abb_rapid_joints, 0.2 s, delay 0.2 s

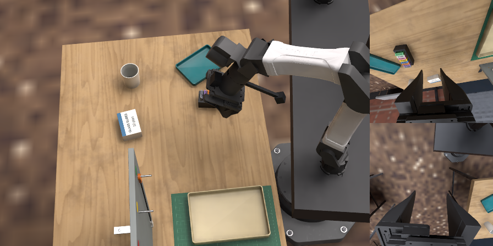R joints -30 6 90 85 88 -29, 272 -441 1015, 0 4 -100, 3 100 4, 75. L joints 23 -6 117 44 101 20, 348 195 949, 45 2 -89, 1 100 3, 42. Camera 335 1003 2224, 8 -51 -86, -100 -8 -5
T_ROB_R: MoveAbsJ [-30.3,5.9,89.6,85.5,88.0,-28.9], vmax, fine, tool0;
T_ROB_R: g_MoveTo 75.0;
T_ROB_L: MoveAbsJ [23.4,-5.8,117.4,44.2,101.2,20.0], vmax, fine, tool0;
T_ROB_L: g_MoveTo 42.0;

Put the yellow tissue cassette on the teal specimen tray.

T_ROB_L: MoveAbsJ [35.7,3.7,118.3,29.1,110.5,28.5], vmax, fine, tool0;
